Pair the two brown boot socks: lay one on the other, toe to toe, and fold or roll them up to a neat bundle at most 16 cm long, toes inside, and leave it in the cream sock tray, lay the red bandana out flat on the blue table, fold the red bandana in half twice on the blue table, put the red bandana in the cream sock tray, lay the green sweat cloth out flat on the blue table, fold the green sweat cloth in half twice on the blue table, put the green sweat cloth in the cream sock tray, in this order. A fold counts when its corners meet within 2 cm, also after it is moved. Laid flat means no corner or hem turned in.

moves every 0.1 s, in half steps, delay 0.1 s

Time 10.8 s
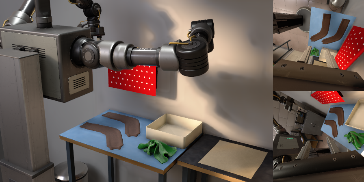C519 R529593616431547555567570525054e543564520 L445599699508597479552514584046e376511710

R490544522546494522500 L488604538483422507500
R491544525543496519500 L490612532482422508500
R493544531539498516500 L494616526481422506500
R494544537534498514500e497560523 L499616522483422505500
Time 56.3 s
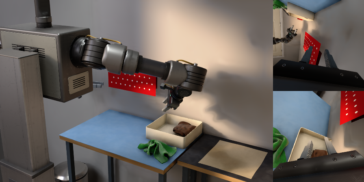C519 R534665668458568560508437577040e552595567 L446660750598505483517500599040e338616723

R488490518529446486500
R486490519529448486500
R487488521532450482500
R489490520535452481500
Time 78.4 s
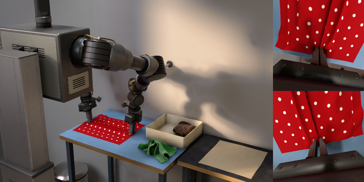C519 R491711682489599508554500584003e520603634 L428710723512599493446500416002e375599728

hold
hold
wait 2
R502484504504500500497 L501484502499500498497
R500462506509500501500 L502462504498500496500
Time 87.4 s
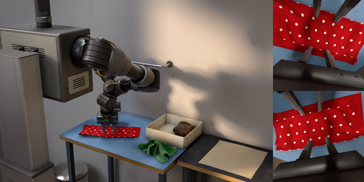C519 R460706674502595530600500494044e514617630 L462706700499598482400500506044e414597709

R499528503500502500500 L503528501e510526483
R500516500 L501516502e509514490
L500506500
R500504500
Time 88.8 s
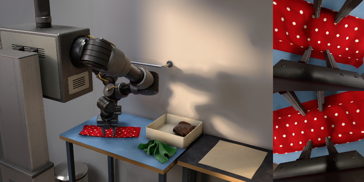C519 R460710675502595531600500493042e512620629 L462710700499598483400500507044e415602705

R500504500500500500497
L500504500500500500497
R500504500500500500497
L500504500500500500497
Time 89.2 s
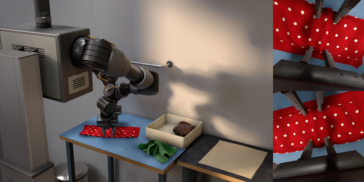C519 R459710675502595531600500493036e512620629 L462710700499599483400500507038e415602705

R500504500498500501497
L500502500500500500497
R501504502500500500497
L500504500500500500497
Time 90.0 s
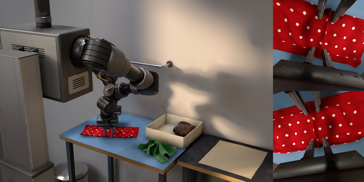C519 R459710675502595531600500493024e512620629 L462710700499599483400500508026e415602705

R500504500499500498497
L500502500500500500497
R500506500498500501497
L500504500497498499497
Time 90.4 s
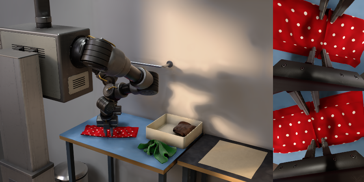C519 R459710675503595531600499493018e512620630 L462710700499599483400500508021e415602705

R502504499500500500497
L502504499500500500497
R502504499500500500497
L502504499500500500497
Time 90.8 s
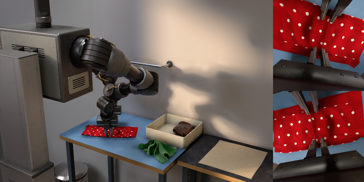C519 R459710675502595531600500493012e512620629 L462710700499599483400500507015e415602705

R502504499500500500497
L500504500500500500497
R500504500498500501497
L500504500500500500497
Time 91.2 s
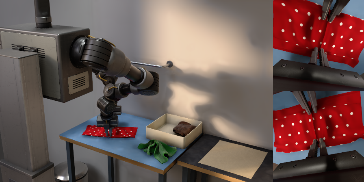C519 R460710675502595531600500493003e512620629 L462710700499599483400500507008e415602705

hold
hold
hold
hold
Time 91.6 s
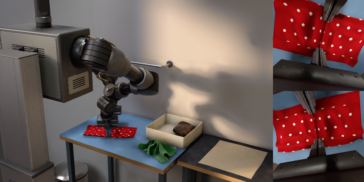C519 R460710675502595531600500493003e512620629 L462710700499599483400500507002e415602705

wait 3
R499486498504498498497 L499484498497498499497
R499464498506498500500e512480504 L496462495495498498500
R498436496511498500500e520468507 L493436494493496499500
R498420494513496499504e523462508 L489418489491494499504
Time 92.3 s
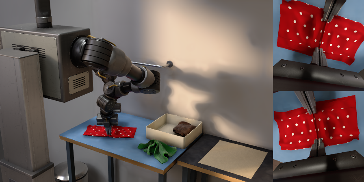C519 R460705675502594534600500494002e513619629 L462705699500598481400501506002e413599708

R495410487513490499500e527456508 L485406485488490498500
R493408483512482502500 L477408477488484496500
R490414476509470505500 L467414468486474497500
R487422469507462506500 L460422461485466500500
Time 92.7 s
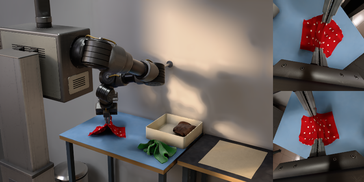C519 R458686672498591542600501504002e519610631 L458686695504597474400503496002e405588718

R485430465505458507500 L456430458483462501500
R486434462503458507500 L455436456484462503500
R484444461501456508500 L454444452486462502500e430490529
R480454458499458509500 L452454448487464505500e444492521
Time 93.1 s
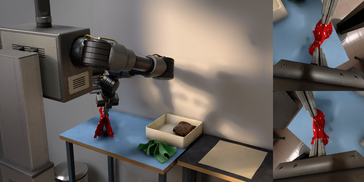C519 R456672664481589542594505533002e529602625 L449672687512593466405501469002e388584727

R476470454496458510500 L450468443486468508500e456502514
R471482451495458513500 L448482437486472512500e466514508
R468496450493460514500 L445498432486476514500e477522503
R467506447489460515500 L445506430488476518500e489522500
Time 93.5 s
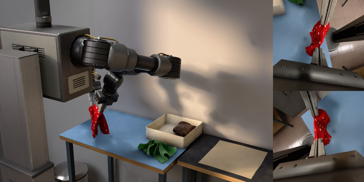C519 R450666655463587531579513560002e535599618 L438666674514591461414492449002e378584731

R466512445489460515500 L446510427486478519500
R466512445489460515500 L446510427486478519500
R464512446489462515500 L444512428488478518500
R466516449488462514500e492518501 L445518430488480518500
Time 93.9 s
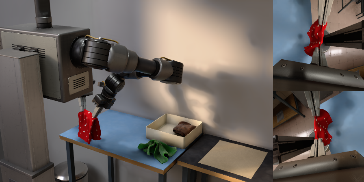C519 R443668643447584511557526578002e537603613 L427668659510589455426476437002e376589730

R474542459490468513500e487528499 L458542446487486516500
R484568472491476510500 L472568464488492512500
R493586488493484509500 L487586484488498507500
R500592500494490507500 L497592499490502502500e483562479
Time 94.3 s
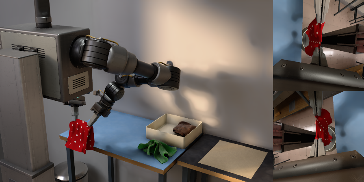C519 R438678635439579493537536586002e534609612 L419678649505585448435463433002e375601728

R503596503494494507500 L502594504490502502500e489556479
R504592505495496504500 L504592505492502501500e496552476
R512582512495496504500 L511582515492502501500e504540479
R521568528496496502500 L519570529494504500500
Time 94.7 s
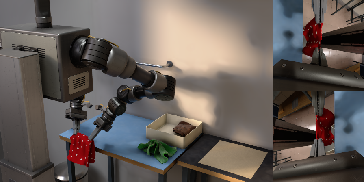C519 R439698636436576487531541586002e529620610 L419698650502581442434457438002e372613723

R530544541 L529544544496502502500
R536526550499498498500 L535524553
R539512557 L539512557
R541506561 L540508559
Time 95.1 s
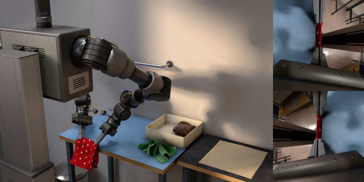C519 R445707645436575484529543586002e525622615 L425706659501580440434455440002e376616720

R543502562502502499500 L542502563499498498500
R546502563504502498500 L542500565501496497500
R544502564506502498500 L544500564503496497500
R545500566 L546500568503498497500
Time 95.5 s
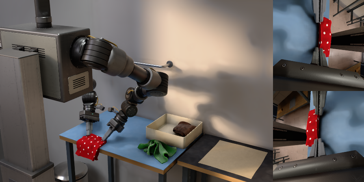C519 R454707658436576486530541586002e522619621 L434707672503580440435456439002e382614720

R547500565504502498500 L546500568503498497500
R546500563504504498500 L543500567503496497500
R546500563504504498500 L542500565503496497500
R543500562503502497500 L542500563501496497500
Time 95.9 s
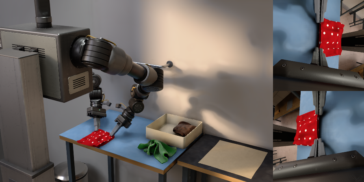C519 R464707672436576490532538587002e517615629 L444707686506580441435459437002e390611718

R537500552503502497500 L536500554501498497500
R527500539504502498500 L525500539
R515500520 L513500521502498499500
R505500507 L505500507
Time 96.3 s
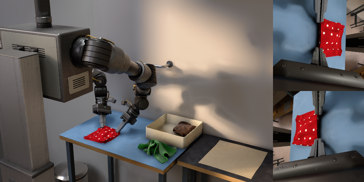C519 R471707682437577492534536587002e510613636 L450707696508580441435460436002e400610713

hold
hold
hold
hold
R502500499500500500540 L500500500500500500540
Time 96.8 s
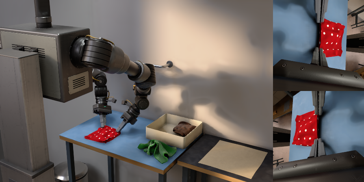C519 R471707683437577492534536587002e508613637 L451707696509581442435460435002e400610713

hold
R499500498
hold
L500498500
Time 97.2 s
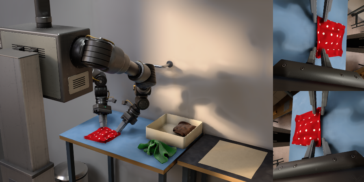C519 R471707682437577492534536587030e509613637 L451707696509581442435460435025e400610713

hold
R502500504 L503500503
R510488502 L501488508
R516474502501500497500 L499474513502500499500
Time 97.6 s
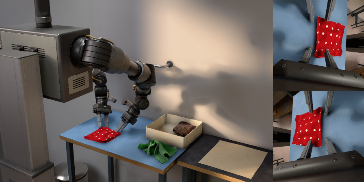C519 R471707682437577492534536587042e509613637 L451707696509581442435460435042e400610713

R517464499504504490500e553468478 L497464514512498497500e466464538
R514462498510508483500 L497464508522494495500
R505472496514512477500 L504472498529490492500
R496486495516514471500 L506488489534488492500
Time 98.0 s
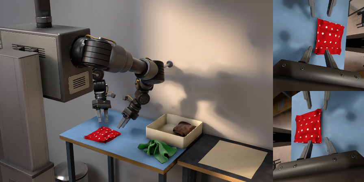C519 R475700683444583499540529587042e518608632 L450700699512586451436469429042e393604720

R490496496516514471500 L506496484532490493500
R490498498513512475500 L505500485527492493500
R493498499509510481500 L504500490521492493500
R496500500508506488500 L503500492516494496500
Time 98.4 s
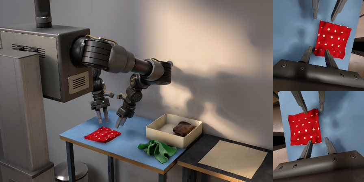C519 R473699682461591512552511585042e526607625 L452699696520594472441489420042e386602724

R497500499504504494500
hold
L500500500500500500500
hold
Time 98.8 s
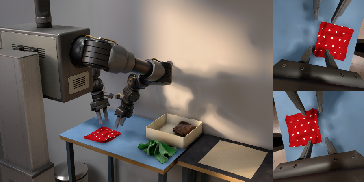C519 R472699681466593515555506583042e527607624 L452699695522595477442494419042e385603724

R499502498 L500502500
R495512498500504500500 L498512501500504500500
R491526495500508500500 L496526502500508500500
R491538495500508500500 L496538500500510500500
R492542497500506500500 L497542499500508500500
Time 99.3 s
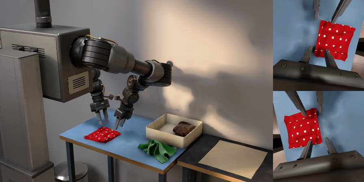C519 R471702681466593516557507582042e526609624 L452702696521595477440494420042e385604723

R495538498 L497538499
R499530498502502499500 L498530501
R500516500 L498518501
R499506498
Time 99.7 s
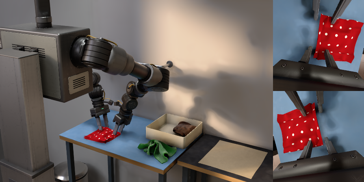C519 R470709681466593518559506580042e523615623 L451710696520595476437493423042e387609721

hold
hold
R500504500498500501500
R500506500
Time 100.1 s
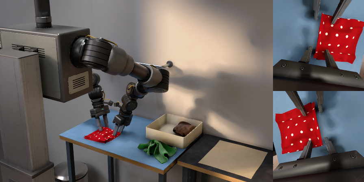C519 R470710681467593518559505580042e523615623 L451710696521595476437494423042e387609720

hold
hold
R499506498498500501497 L499502498498500501497
R498506496
R496506495 L498502496
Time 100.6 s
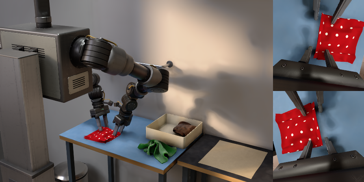C519 R470710681467593518559506580042e523615623 L451710696521595476437494422042e387609721

R495504493498500501497 L496502495500500500497
R494504492 L495502493
R494504492498500501497 L495502493498502501497
R494504492 L495502493
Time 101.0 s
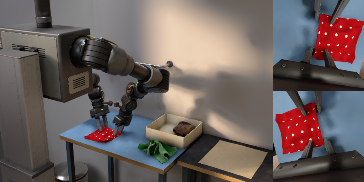C519 R470710680467593518560505580037e523615622 L451710695521595477437495422036e386609721

R494504492499498503497 L495502493499500503497
R495504493 L495502493
R495504493498500501497 L495502493500500500497e501496502
R494504492
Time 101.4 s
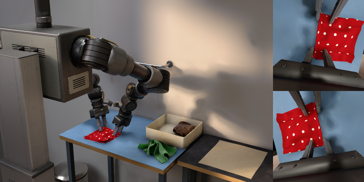C519 R470710680467592519559505580031e524616622 L450710694520595476437494423031e386609721

R494502492498500501497 L496500495498500501497
R495502493 L496500495
R497502497498500501497 L497500497500500500497
R497502497 L497500497
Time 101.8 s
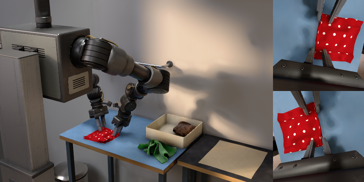C519 R469710678467592518560506580025e524616621 L449710693520595476437494423025e386609721

R497502497500500500497 L497500497500500500497
R498502494
R498502496500500500497 L498500496500500500497
R498502496
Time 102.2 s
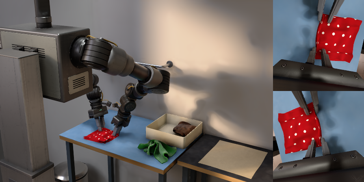C519 R468710678466592518560506580019e524616621 L449710693520595476437494423019e385609721

R497502497500500500497 L498500496500500500497
R496502495 L497500497
R498502494500500500497 L497502497500500500497
R498502496
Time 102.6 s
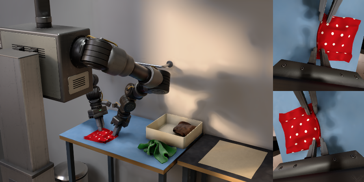C519 R468710677466592518560506580013e524616621 L448710692520595476437494423013e385609721

R499502498500500500497e500494506 L499500498500500500497
Re499494507
R500502500500500500497 L500502500500500500497
hold
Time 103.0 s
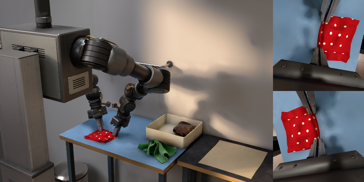C519 R467710676466592518560506580005e524615621 L448710692520595476437494423004e384609721

hold
hold
R495484493501500497500 L495484493501500497500
R488466488501500497504 L490464487501498497504
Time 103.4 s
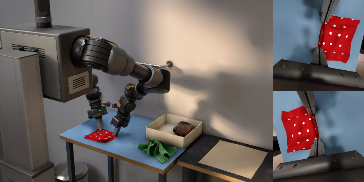C519 R467710676466592518560506580002e524615621 L448710692520595476437494423002e385609721

R481444480503502497500 L484444478502498495500
R478430474505502496500 L481432471503498492500
R487420475507500495500 L489420470503496492500
R503416481505496496500 L503416475501492493500e493454518
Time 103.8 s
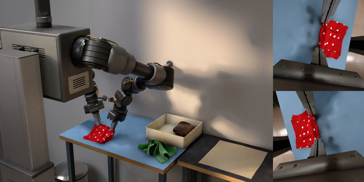C519 R464697672469593521561502579002e528611620 L445697687525594478438499422002e379604725

R529418492504492498500 L526418485502488495500
R554422505504486498500 L549422492502484495500
R568430513504484498500e538432482 L562430498502480495500
R574432517504482498500e535430481 L570432501502478495500
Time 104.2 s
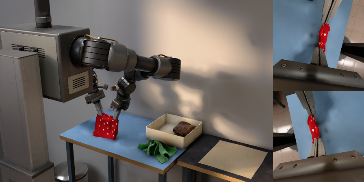C519 R471680671470593522555498584002e535600617 L451680684531593483446502416002e380595728

R579440517503482497500 L571440505503478497500
R582446520503482497500 L574446506504478498500
R584454523505482496500 L577454507506478498500
R585462523505482496500 L578462506506478498500
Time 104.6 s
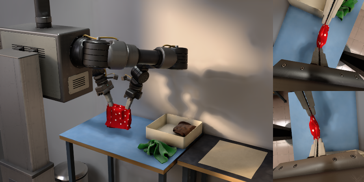C519 R488668675469593521544495590002e542587613 L467668685535593490460505408002e391587725

R585468523503482497500 L578468506506478498500
R581472522503482497500 L575472508504478498500
R564482519503486497500 L560480508504482498500e550476470
R546488516504490498500 L542488506504488498500e539482475
